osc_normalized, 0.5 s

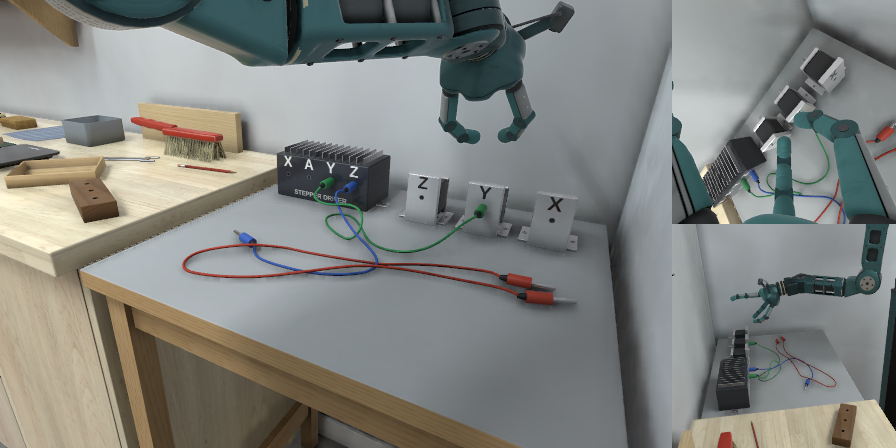R 523 -163 174, 65 -12 -75, -76 -8 -65, 90, tips 0 -116 131, 19 11 152, -19 11 153. Base. Camera -91 -218 271, 84 38 -39, 42 -91 1

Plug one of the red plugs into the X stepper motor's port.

[-0.086, -0.054, -0.145, 0.171, -0.077, -0.378, -0.22, 0.000, 0.000, 0.000, 0.000, 0.000, 0.000, 0.000, 0.000, 0.000, 0.000, 0.000, 0.000]
